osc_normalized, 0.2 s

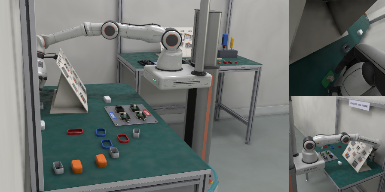R 838 -101 838, 36 -7 -93, -18 97 -14, 24, tips 21 35 176, 21 98 179, 9 62 105, -14 57 94, -30 55 84. Base. Camera 859 1889 1459, -31 -90 -31, -95 31 4

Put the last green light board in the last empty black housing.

[0.000, 0.000, -0.048, -0.026, 0.022, -0.063, 0.65, 0.000, 0.000, 0.000, 0.000, 0.000, 0.000, 0.000, 0.000, 0.000, 0.000, 0.000, 0.000, 0.000, 0.000, 0.000, 0.000, 0.000, 0.000]
